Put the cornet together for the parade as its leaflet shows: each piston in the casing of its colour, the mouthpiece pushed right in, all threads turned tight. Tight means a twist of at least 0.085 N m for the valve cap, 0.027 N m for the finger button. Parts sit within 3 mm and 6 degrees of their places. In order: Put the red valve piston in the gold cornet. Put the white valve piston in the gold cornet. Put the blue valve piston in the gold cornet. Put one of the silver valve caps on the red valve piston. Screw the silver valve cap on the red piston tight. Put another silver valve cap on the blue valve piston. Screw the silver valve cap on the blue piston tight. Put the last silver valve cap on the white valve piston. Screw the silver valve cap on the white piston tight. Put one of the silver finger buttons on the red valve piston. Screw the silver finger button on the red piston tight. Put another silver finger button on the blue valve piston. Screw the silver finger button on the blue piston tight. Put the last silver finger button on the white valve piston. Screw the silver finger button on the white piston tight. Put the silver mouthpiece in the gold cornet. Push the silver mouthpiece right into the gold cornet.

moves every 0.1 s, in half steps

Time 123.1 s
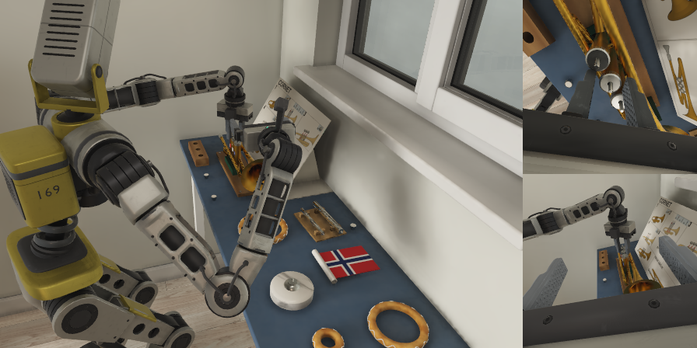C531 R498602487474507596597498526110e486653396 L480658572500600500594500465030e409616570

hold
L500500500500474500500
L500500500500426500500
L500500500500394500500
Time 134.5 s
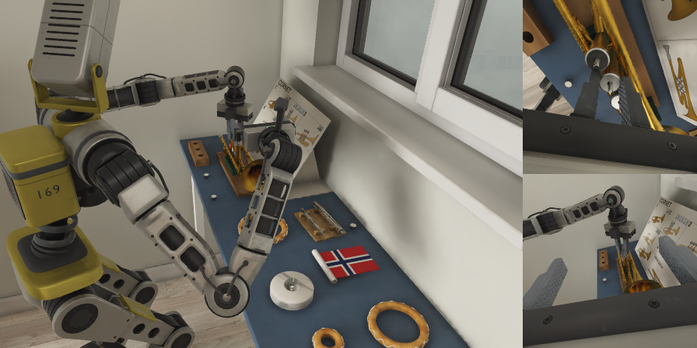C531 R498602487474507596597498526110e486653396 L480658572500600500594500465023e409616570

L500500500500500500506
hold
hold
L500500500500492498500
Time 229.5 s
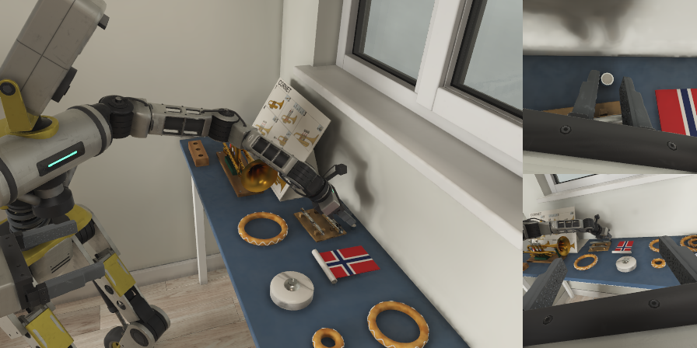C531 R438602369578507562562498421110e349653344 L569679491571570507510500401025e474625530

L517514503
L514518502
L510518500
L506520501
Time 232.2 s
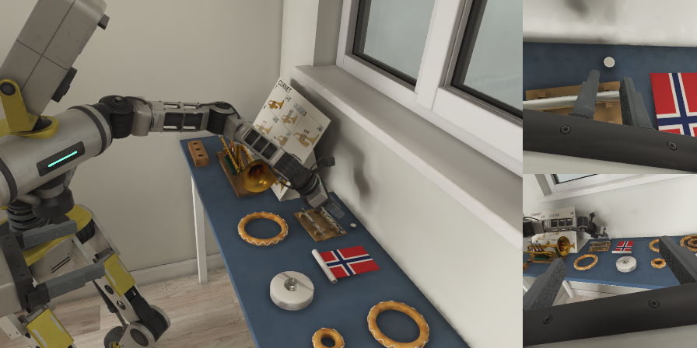C531 R438602369578507562562498421110e349653344 L559673490571570508510500401025e471623537

hold
L518514501
L535526504
L541530505
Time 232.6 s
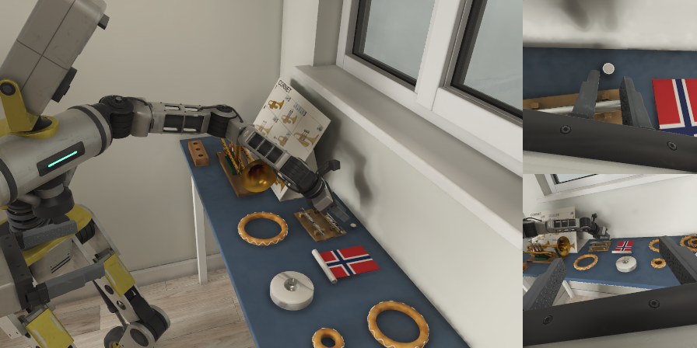C531 R438602369578507562562498421110e349653344 L564677491571571508510500401025e472624534

L537526504
L521516502
L506504501
hold
hold
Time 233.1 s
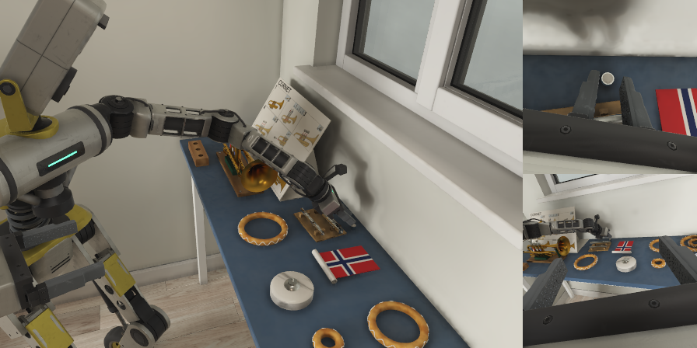C531 R438602369578507562562498421110e349653344 L568679491571570507510500401025e473626530

L494482499e501482508
L486464498e499478516
L473468497
L467484498
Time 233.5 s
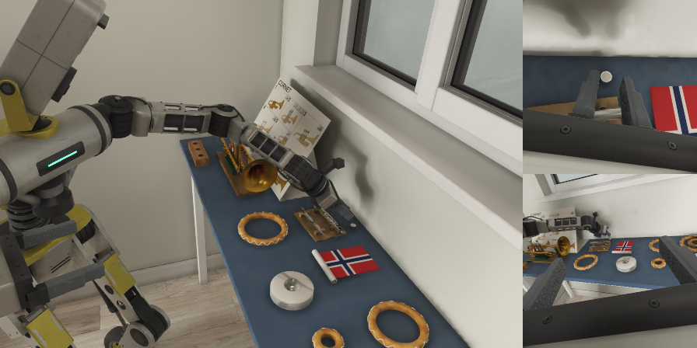C531 R438602369578507562562498421110e349653344 L565674491571570507510500401025e473623533

L477494498
L492498499
hold
hold
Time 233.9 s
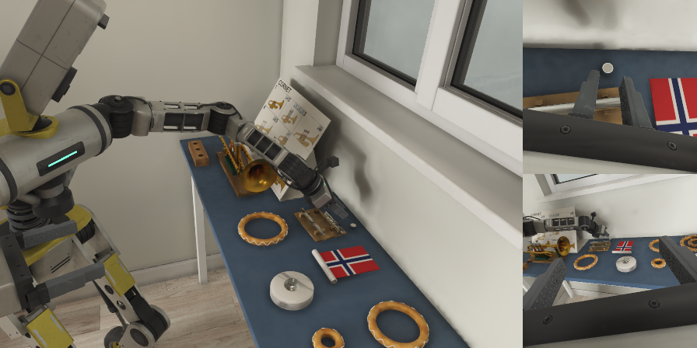C531 R438602369578507562562498421110e349653344 L562673490571570508510500401025e472622536

L513512502
L525524502
L529530503
L527526503
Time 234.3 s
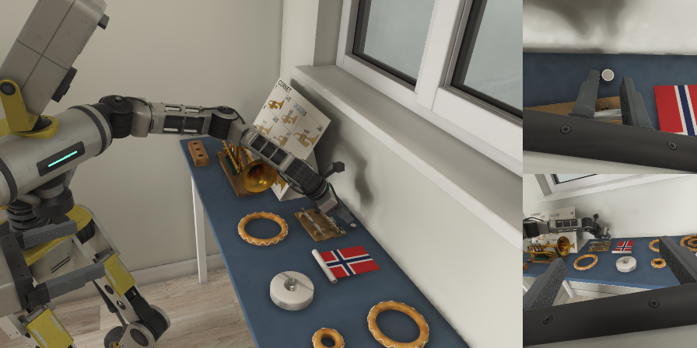C531 R438602369578507562562498421110e349653344 L567678491571571508510500401025e473624532

L514516502
hold
L500500500
hold
L502500500
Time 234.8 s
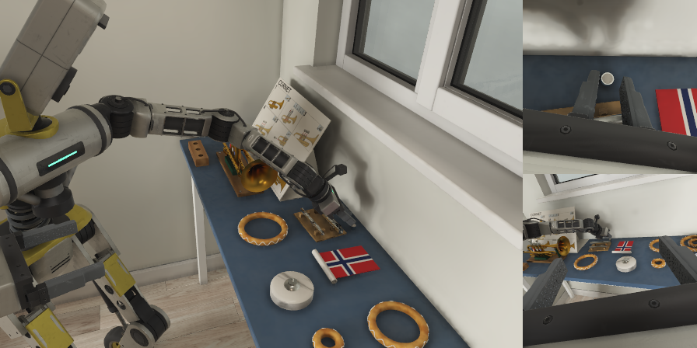C531 R438602369578507562562498421110e349653344 L568680491571570507510500401025e474625530

L508506501
L515514503
L514518502
L510518500
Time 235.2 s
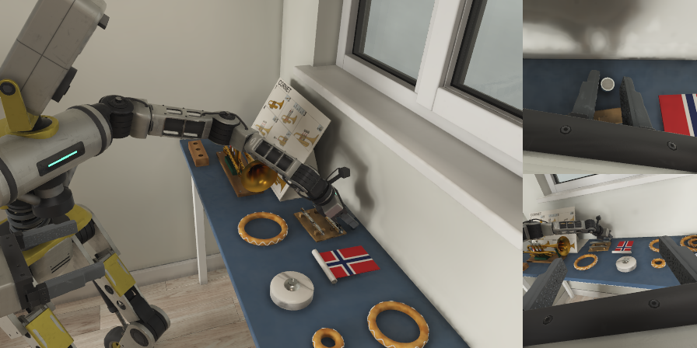C531 R438602369578507562562498421110e349653344 L571682491571570507510500401025e474626527

L506518501
L502518500
L500512500
hold
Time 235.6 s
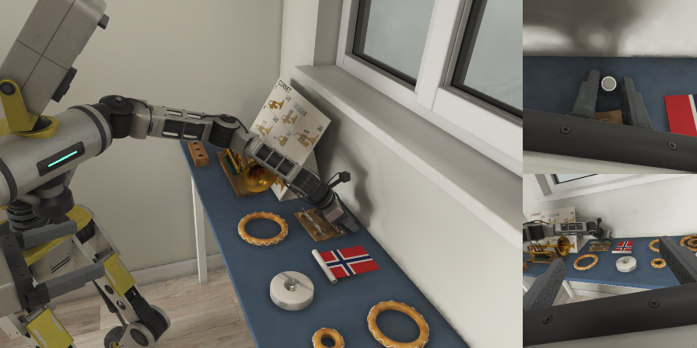C531 R438602369578507562562498421110e349653344 L572686492571570508510500401025e475628526

hold
hold
L500500500500500500474
hold
hold
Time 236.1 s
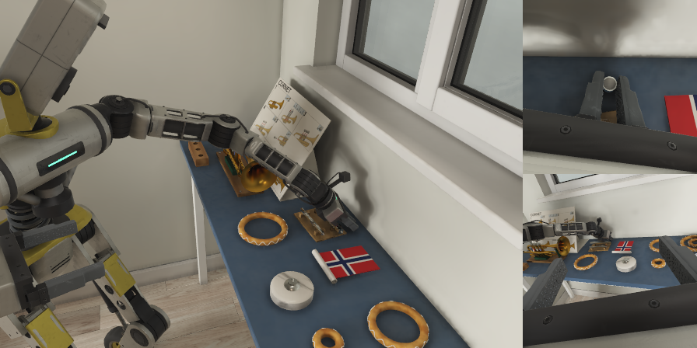C531 R438602369578507562562498421110e349653344 L572686492571570508510500401015e475628526

hold
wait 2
L491476497
L481450495
L472424491500498500500
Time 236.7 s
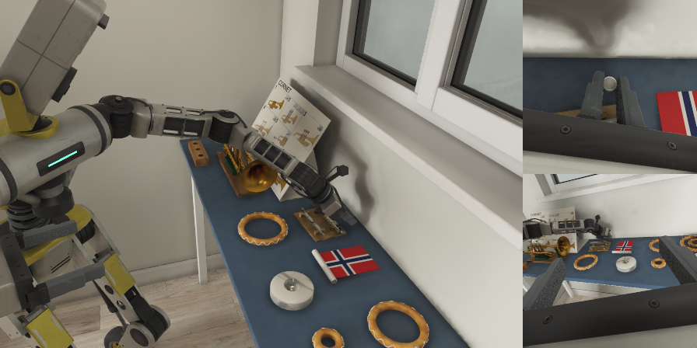C531 R438602369578507562562498421110e349653344 L569678491571570508511500401015e474626529

L464414482500494500500
L443424465500492502500
L422442451500492502500e498478513
L413452442500492500500e502484502
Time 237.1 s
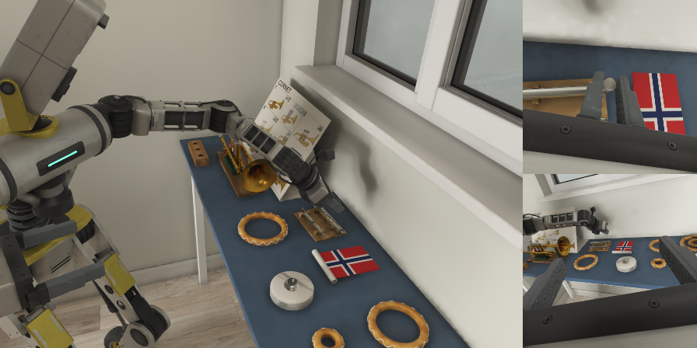C531 R438602369578507562562498422110e349653344 L555663482570570511516500401015e473620534

L410456441500490500500e506488491
L410458439500492500500e511492480
L410458439500492500500e514488473
L408458441500492502500e516488465
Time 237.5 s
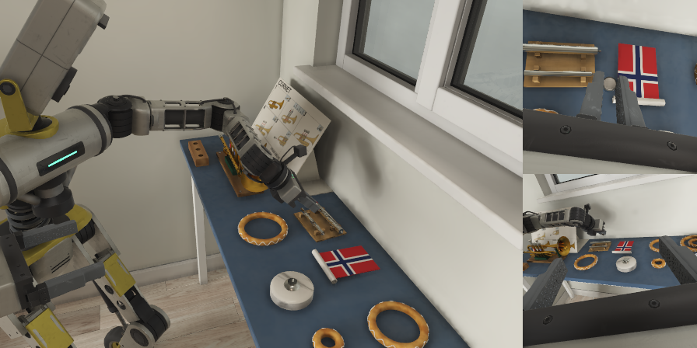C531 R438602369578507562562498422110e349653344 L535653469570570515522499402015e475618531

L408458441502492502500
L408458439500492502500e521476446
L410458437500492500500e521454437
Re496498503 L410458439500492500500e518436430
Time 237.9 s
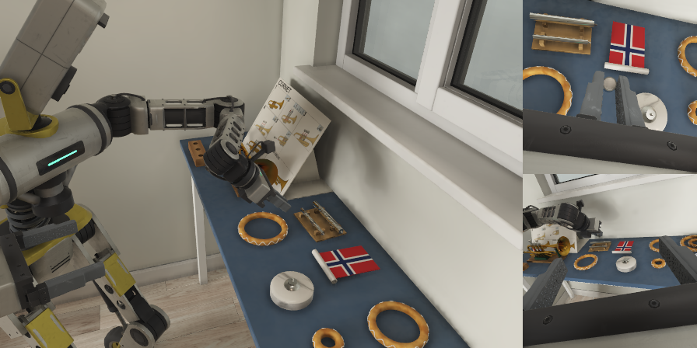C531 R438601369578507562562498421110e349653344 L515644456569570519527500404015e479612520

L415460444500492500500e513434425
Re504504497 L431468455502492502500e505442436
L452478468e500454451
L475490482e500480476
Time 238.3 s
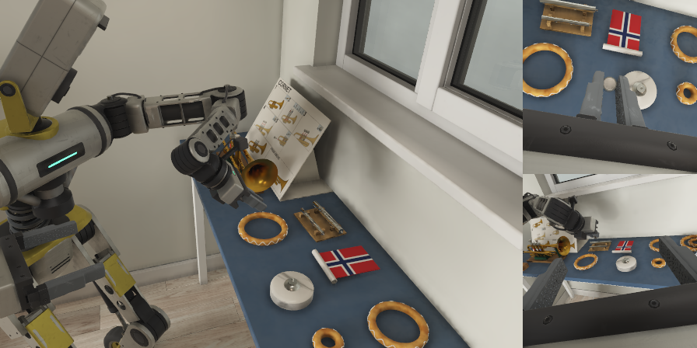C531 R438602369578507562562498421110e349653344 L503638448568570522531501405015e481600507

Le500494490
hold
L500502500
hold
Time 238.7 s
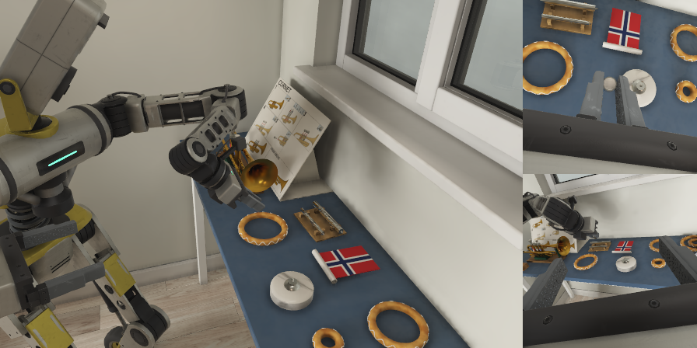C531 R438602369578507562562498421110e349653344 L502638448568570522531501405015e481599506

B501500505
B503500514
B506500523
L502500502 B509500532
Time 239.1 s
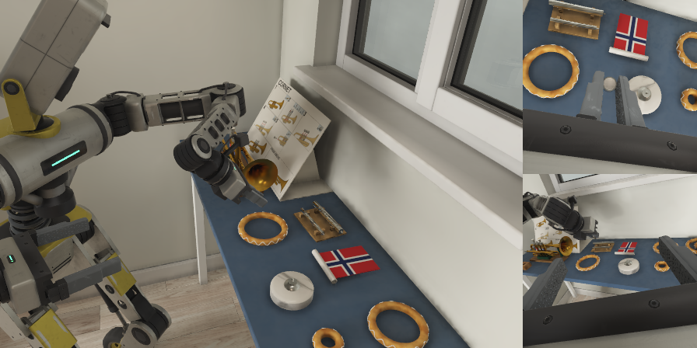C531 R442602371576507565565498424110e355653343 L503638452567570525535501406015e480599509

B511500541
R502500502 L500500502500498500500 B513501550
B515501557
B516501563
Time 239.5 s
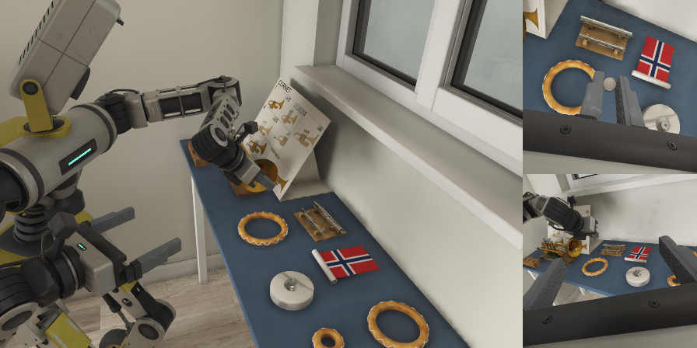C531 R462602383564507577577498436110e377653340 L508638473561570537551501414015e476599523

B517501568
B518501573
R500500502 L500502502 B520501577
B520502579
